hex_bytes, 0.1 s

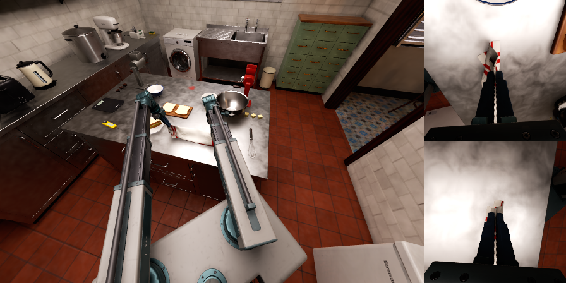R 39 686 601, 22 96 -15, -27 -9 -96, 3. L -296 682 691, 31 95 9, 26 -17 95, 3. Camera 788, 0 78 62, 100 0 0

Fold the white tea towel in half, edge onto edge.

82180B77F7FC80E800FFF7DC8167807F77F2800FFF
